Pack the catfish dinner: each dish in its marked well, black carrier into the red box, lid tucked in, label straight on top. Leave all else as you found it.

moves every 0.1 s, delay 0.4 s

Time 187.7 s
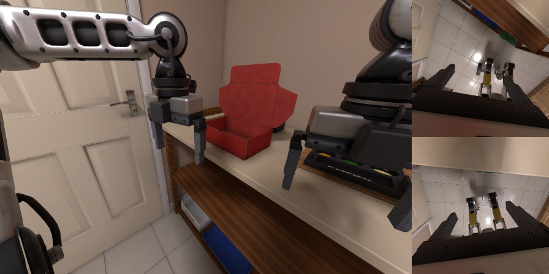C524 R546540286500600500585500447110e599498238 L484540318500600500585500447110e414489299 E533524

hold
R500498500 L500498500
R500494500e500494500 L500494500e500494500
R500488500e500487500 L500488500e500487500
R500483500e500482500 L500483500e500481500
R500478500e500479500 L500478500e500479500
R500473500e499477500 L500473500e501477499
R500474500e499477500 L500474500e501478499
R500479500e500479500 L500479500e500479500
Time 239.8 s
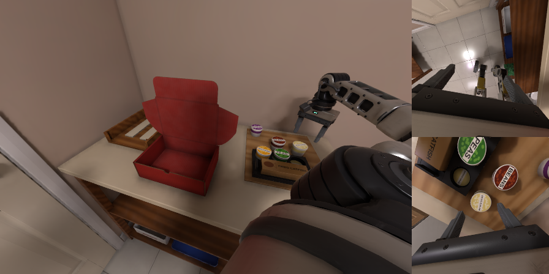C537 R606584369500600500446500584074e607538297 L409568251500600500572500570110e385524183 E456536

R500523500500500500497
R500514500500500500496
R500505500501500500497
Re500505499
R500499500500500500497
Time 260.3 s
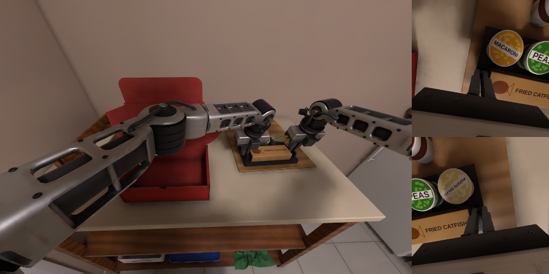C539 R590600357498598521600500508009e606538276 L541601353498598520600500508005e479538307 E510538

R501488500 L500487500
R501476499 L500475500
R500470497 L499469498
R499472494 L498471494
R497477486 L496476486
R495480477 L494480477
R493485468 L492484468
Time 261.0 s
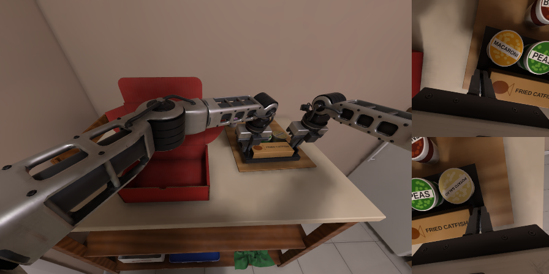C539 R590594357498598521600500508006e606536275 L541594353498598520600500508005e479535307 E510538

R491488463 L490487463
R491490460 L489490461
R491490460 L489490460
R491490460e515492474 L489489460
R491490460 L490489460
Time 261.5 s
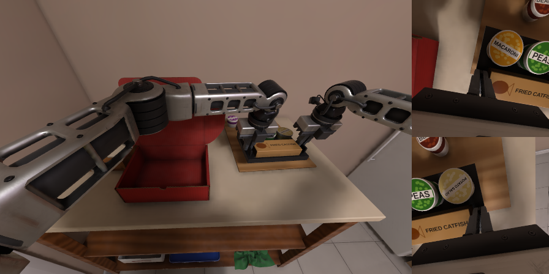C539 R587584346498598521600500508006e613531268 L538584341498598520600500509005e471528310 E510538

R491490460 L490490460
R491491460 L490490460
R490490460 L489490460
R491491462 L490490462
R495494476 L493493476
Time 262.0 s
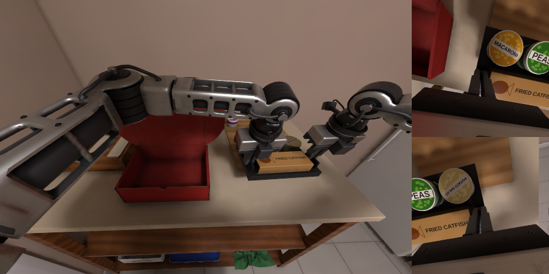C539 R582580324498598521600500508006e622528254 L532579320498598520600500509005e462523312 E510538

hold
hold
hold
B500500501
R501499500 B500500510
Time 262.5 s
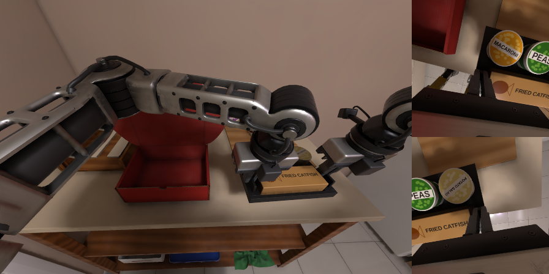C539 R577576308498598521600501508006e627528243 L528575304498598520600500508005e460520313 E510538

B500500528
R500499501 B500500545
B500500552
R500499501500500499500 B500500549
B500500538
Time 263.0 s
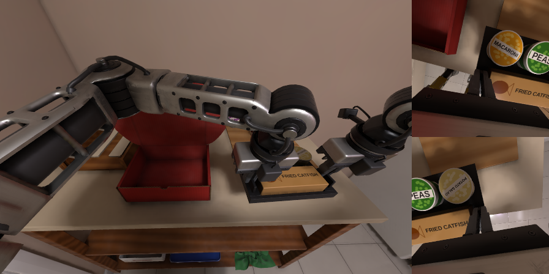C539 R577576308497598521600501508006e627528242 L528575304498598520600500508005e460520313 E510538

B500500520
R502500499
hold
hold
R501499500
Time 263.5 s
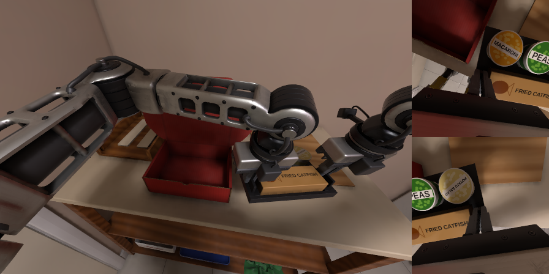C539 R577576308498598520600501508006e627528242 L528575304498598520600500509005e460520313 E510538

hold
L500499500
hold
hold
R477500500500503500500 L477499506500503500500
R455500501500506500500 L454499512500506500500
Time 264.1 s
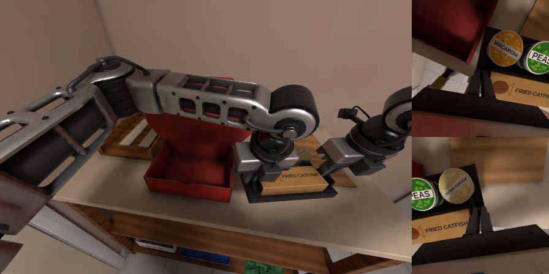C539 R577576308498598520600501508006e627528243 L528575304498598520600500508005e460520312 E510538

R443500502500507499500 L443500515500508499500
R445500502500507500500 L445500515500507500500
R447501501501508500500e470493546 L447499514501507500500
R446500502501508500500e465491545 L447499515501507500500
R447500504500507500500 L448500517500507500500
R451500506500507500500 L452500518500506500500
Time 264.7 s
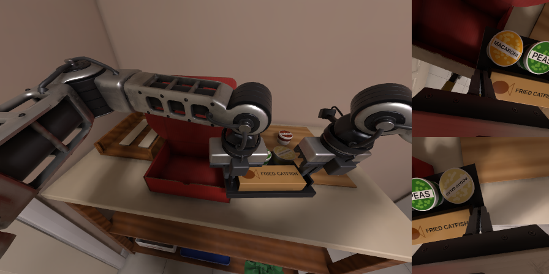C539 R562576308499598520600500501006e622527255 L513576308500598520600500501005e443521314 E510538

R457500510 L458499518500504500500
R463500514 L463499517
R468499518 L467499518
R470499521 L470498520
R471499522 L471498521
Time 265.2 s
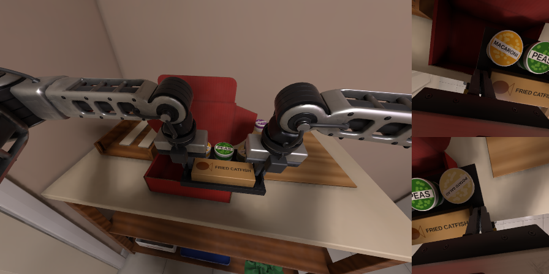C539 R534576310502598520599501487006e602524278 L485576316502598520599500487005e412524306 E510538

R474499520 L474498520e482501485
R484499512 L484498512e489497490
R495499505 L494498504
hold
hold
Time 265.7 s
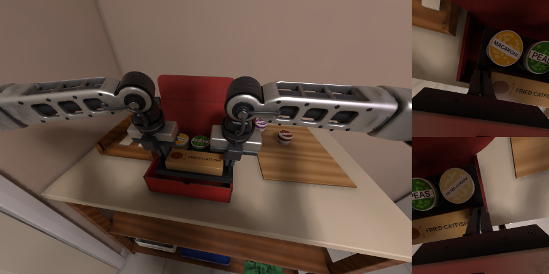C539 R516577319502598520599501486006e584524289 L467576326502598519599501485005e396526296 E510538

R503509502 L503509502
R505520504 L505519503501499499500
R505527504 L504527503
R502528502 L502528502
R500530501 L500530501
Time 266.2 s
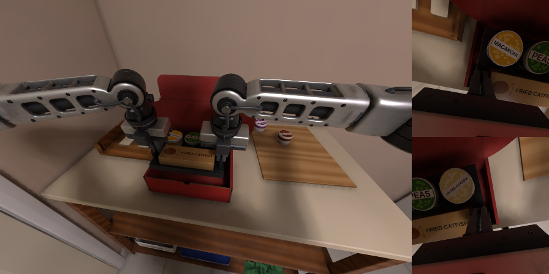C539 R512576323502598520599501486006e580524291 L463576330502598520599501486005e394525293 E510538

R500530501 L500529500
R500526500 L500525500
R501520499 L500519500
R500515500 L500514500
R500511500 L500510500
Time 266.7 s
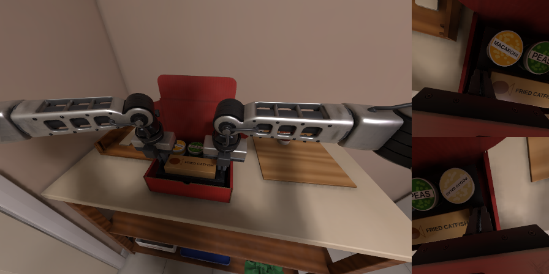C539 R513590324502598520599501486006e581531291 L464590331502598520599500486005e395531295 E510538

R501506500 L500505499
R500502499500500500510 L500502499500500500510
R500501499499500500507 L500501499499501500507
L500500500
R500500500500500500500
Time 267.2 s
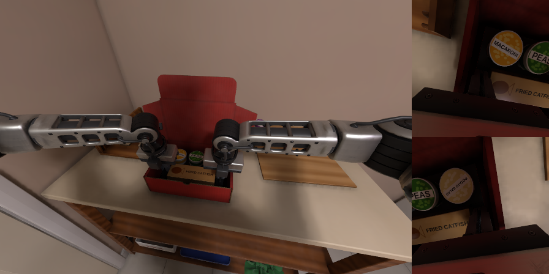C539 R513601324502598520599501486006e580536291 L464601331502598520599500486005e396536295 E510538

hold
hold
R500482500 L500482500
R500463500 L500464500
R501455499 L498456499
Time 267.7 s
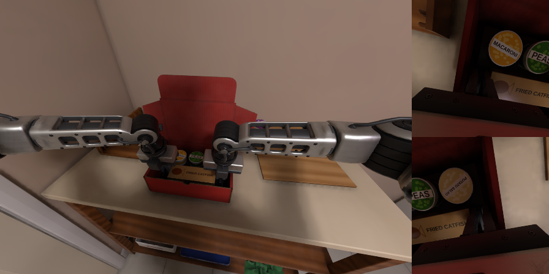C539 R513602324502598520599501486013e580537291 L464601331503598520599500486012e396536295 E510538

R504459498499503501503 L496460499498497499503
R508469496492515509500 L490470498490484494500e492488492
R512480492486529518500 L485480497481470487504e489494488
R515486491482536522500 L483485497477464484500e484500483
R516487491481537523503 L482486497476463483500e484504482
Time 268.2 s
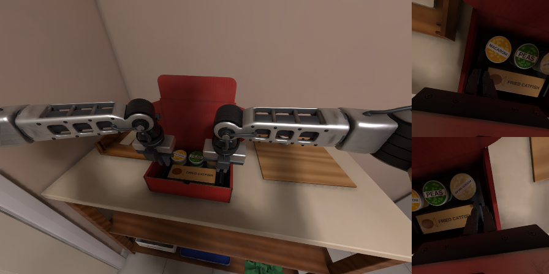C539 R513592324502598521599501486013e581530291 L464591331503598520599500486012e395531294 E510538

R516485492482538523500 L482485498476462483500e485503481
R516485493482538523500 L482486499475462484504e486502481
R516486496479537521500 L483487502474463487500
R517487499476536518504 L484487505473464490500
R516488501472534515500e518506481 L486488506470466494500
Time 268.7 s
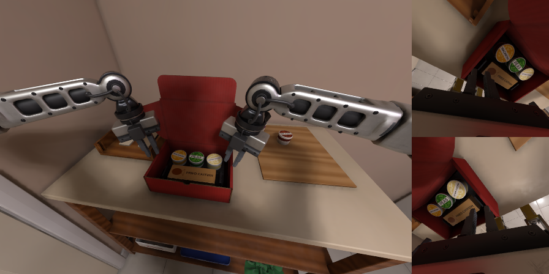C539 R519578321481598503581517445019e595532284 L457578330518598497594484531016e388529287 E510538

R515488503469533513500e512502487 L487488507467467497504
R514489506468533512500 L488489510466468498500
R515489507467532512504 L488489512466468498500
R515489508467532512500 L488489512465468498500
R515489509468532512500 L489489513465468498504e501499502
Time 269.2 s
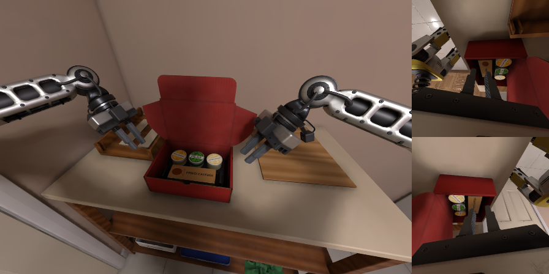C539 R529570319442581492513500401023e610538271 L447570331553581475540502592020e384531281 E510538

R515489510468533512500 L489489514466468499500
R516489511467533512503 L489489515466468499500
R514491512467532512500 L490491516465467498500
R512491514467531513500 L492492518465468498503
R509493514464527513500 L495493517462473499500
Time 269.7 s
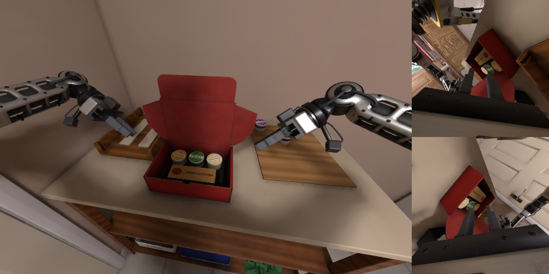C539 R537564322420559492464441428027e616540264 L441564337575558468487560579028e386532284 E510538

R507495514460522514503 L498494515458479499500
R505496515459519515500 L501496515456482498500
R504497516458517515500 L502497516456482498500
R502497517458517515500 L503497517456483498500e510499512
R501498518458517515500e497497506 L504498517456483498503
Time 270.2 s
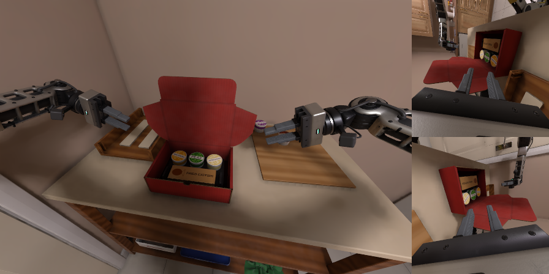C539 R544559329409540511460408502030e621541256 L436559346590540484461592509031e385533283 E510538

R502498518459518515500 L504497518456483498500
R502497519459518515503 L504498518456482498500
R501499519458517516500 L504500518455482498500
R501499518461516515500 L504499518458484498500
R502500511476511509500 L502500511474490499500
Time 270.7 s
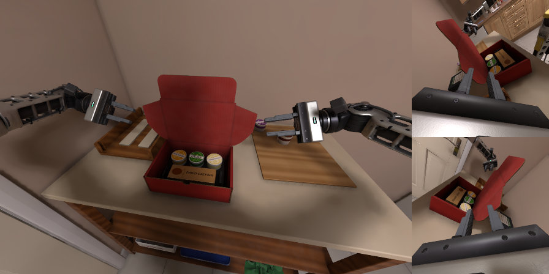C539 R545557338405524518497435576033e619540259 L437557355596524489475566429034e390533290 E510538

R501500503491504503500
L500499500499499500500
hold
R500500500
R498500500 L501500500500501500500
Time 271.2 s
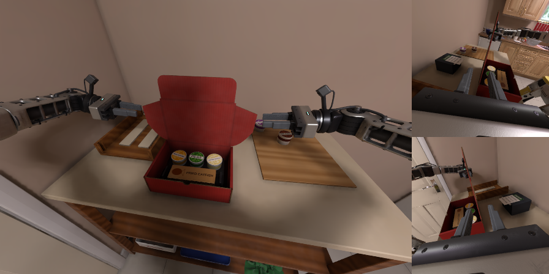C539 R546557347407517532532499595036e618538261 L439557363598517502501501400034e392533292 E510538

R487502501500495500500 L508501498500504500500
R476504503500491500500 L517503497500506500500
R470505504500489500500 L521504497500507500500
R472504503500490500464 L521504496500508500500
R482502501500493500500 L520503495500508500500
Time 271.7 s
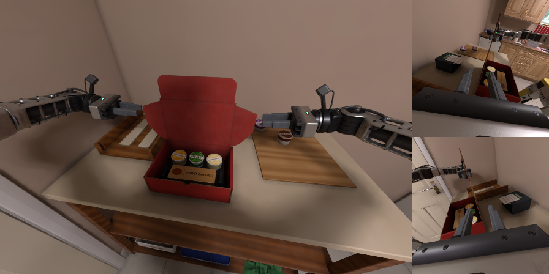C539 R546557347407517531532500595036e618538261 L440556363598517501501500400034e392533292 E510538

R494501500500499500500 L519503496500507500465
R499500497500508500500 L512502497500505500500
R499500495500515500500 L504501499
R499500495500511500500
Le499507499
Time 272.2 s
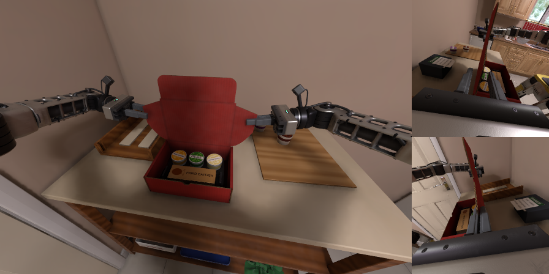C539 R533558348403517516516501599002e610540271 L451558361598517488488500401034e397534297 E510538

Le498512498
Le498513497
Le499513498
Le500512498
Le501512499
